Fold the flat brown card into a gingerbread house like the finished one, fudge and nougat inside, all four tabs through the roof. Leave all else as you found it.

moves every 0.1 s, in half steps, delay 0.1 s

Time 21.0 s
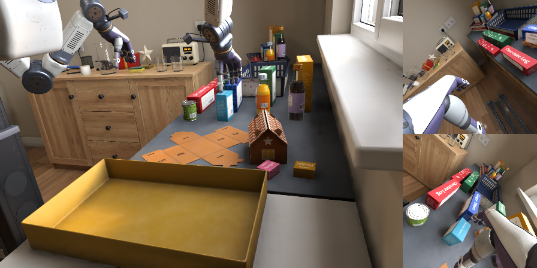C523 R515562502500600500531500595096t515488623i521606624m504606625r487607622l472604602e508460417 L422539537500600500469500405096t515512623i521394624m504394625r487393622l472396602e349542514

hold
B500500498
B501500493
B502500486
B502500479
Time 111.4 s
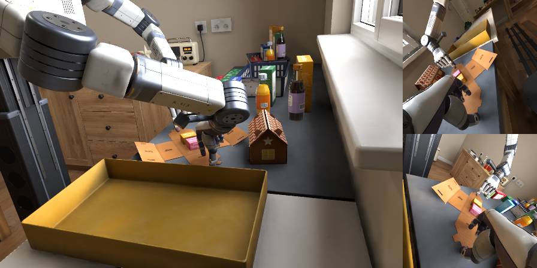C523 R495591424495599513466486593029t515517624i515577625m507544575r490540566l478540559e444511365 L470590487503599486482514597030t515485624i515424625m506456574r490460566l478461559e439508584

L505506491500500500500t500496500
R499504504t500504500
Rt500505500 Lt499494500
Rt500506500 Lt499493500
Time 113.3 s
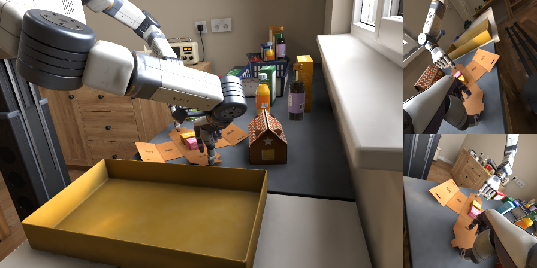C523 R494588426495599512466487593032t514513625i515577625m507544575r490540566l478540559e444511364 L471589485502599487482513598031t514486624i515424625m506456574r490460566l478461559e440509583

R497484508t501517497 L503482492
R497494508t501517497 L503492492t500483498
Rt501517497 Lt500483497
Rt501517497
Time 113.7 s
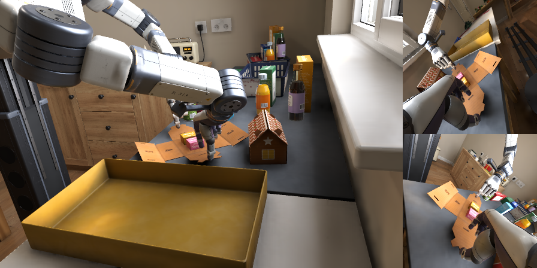C523 R494586426496599512466487593030t514515625i515577625m507544575r490540566l478540559e444509362 L471586485502599487482513598031t514486625i515424625m506456574r490460566l478461559e440508584

Rt501518497 L503496492t500482497
R497490509 L505486491
R496478513 L506476489t500481497
R494468519e503480491 L508466484t500481497
R491462522t502518497 L508460477
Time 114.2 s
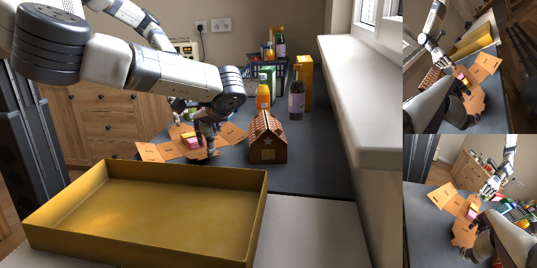C523 R494584426496599512466487593030t515515624i515577625m507544575r490540566l478540559e444508361 L471584485502599488482513598031t515486624i515424625m506456574r490460566l478461559e440507584

R489462528 L509458472t500480497
R487466532t502518497 L513462468t500480496
R486470535 L514468465
R487476534t502518497 L513472466t500479496
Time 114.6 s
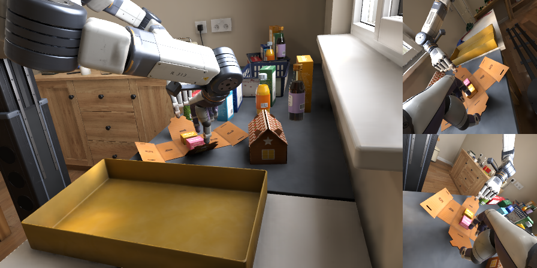C523 R493575430496599512466487593029t515516624i515577625m507544575r490540566l478540559e445503359 L473575481503599488482512598030t515485624i515424625m506456574r490460566l478461559e442507584

R497486508 L503484491
R508502477 L491500520
R517532455t501508498 L484532543t501489498
R519556449t500494501e495524509 L481556551t500508502
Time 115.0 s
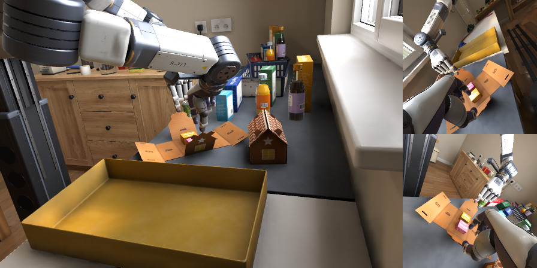C523 R492570432496599512465487593016t516529622i515577625m507544575r490540566l478540559e445502358 L474570479503599488482513598017t514472622i515424625m506456574r490460566l478461559e442505584

R514572456t499486503e498528518 L481572544t500516503
R511574468t499486502e500532525 L487574534t500515503
R508546484t499491501 L494548517t500509501
R504516495
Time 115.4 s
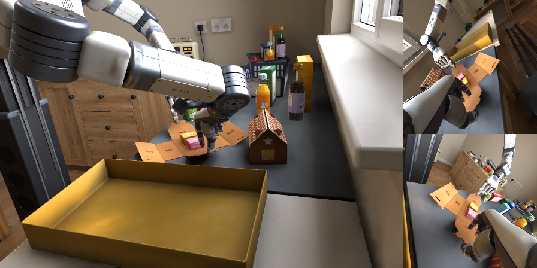C523 R495585422495599513465486593024t515521624i515577625m507544575r490540566l478540559e444508362 L470585489503599486482514597024t515479624i515424625m506456574r490460566l478461559e438504587

hold
hold
R491498514503500497500t500505500i500496500 L504498482497500501500
R484494524506502494500 L509494465496500505500
